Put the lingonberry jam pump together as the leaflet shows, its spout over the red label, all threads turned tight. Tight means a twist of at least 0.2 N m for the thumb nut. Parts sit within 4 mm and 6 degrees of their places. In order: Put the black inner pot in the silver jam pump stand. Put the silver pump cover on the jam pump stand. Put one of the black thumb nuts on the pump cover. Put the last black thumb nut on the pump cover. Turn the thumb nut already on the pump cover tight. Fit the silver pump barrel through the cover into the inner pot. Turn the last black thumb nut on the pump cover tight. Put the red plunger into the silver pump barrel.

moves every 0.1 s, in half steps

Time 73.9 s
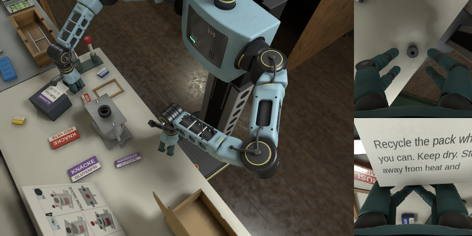C559 R393743434500600500422500563000t519494631i519508631m481508631r481494631e438654487 L503733360500600500542500591047t519532631i519468631m481468631r481532631e560654315

hold
hold
hold
R503486501 L502514499t500494500i500506499m500505500r500494500
R503472501 L500528500t500488500i500512499m500512500r500488500
R503454501 L500540500i500512499
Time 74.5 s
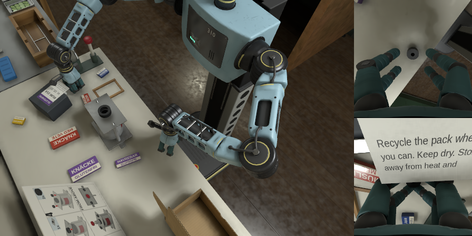C559 R393742434500600500422500563000t519494631i519508631m481508631r481494631e438653487 L502735360500600500542500591039t519527631i519472631m481471631r481528631e560655315

R503442501 L502544499t500499500i500502500m500502500r500498500
R502422499 L503540501t500497499i500506499m500505499r500494499
R506408498500496500500e500460517 L503532501t500499500i500501500m500501500r500499500
R521396482500480500500e498456511 L503520501t500495499i500506499m500506499r500493499
R538396465502460499500e501454502 L502508499499502503500
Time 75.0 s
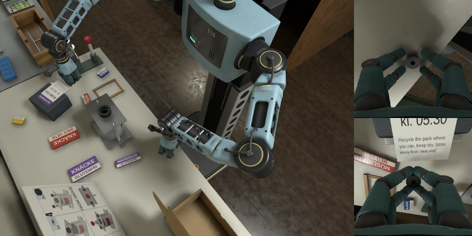C559 R394726433500600499420500560000t519494631i519508631m481508631r481494631e438646492 L502743360501600500542500591024t519520630i519480630m481479630r481520631e558659316

R554408448502436499500 Lt500500501i500500501m500500501r500499500
R563424439502416499500 L504500499t500498500i500504499m500503499r500496499
R567440433501404497500 L502500499500500500500t500501500i500500501m500500501r500499500
R568450430499400498500 L503500501t500497499i500505499m500505499r500495499
R568454430499400498500 Lt500501501i500498501m500499501r500503501
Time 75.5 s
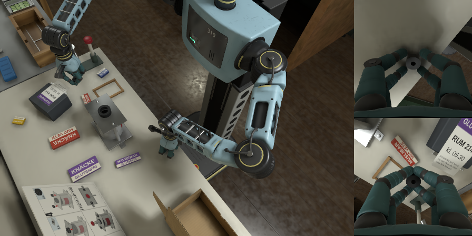C559 R405711421500600500400500509000t519494631i519508631m481508631r481494631e437640489 L502743360500600500543500590019t519518630i519483630m481482630r481516630e558659316

R570456430500400500500
R570458430500400500500
R570458430500398500500
R570462430500398500500e498482443
R572466429500400500500
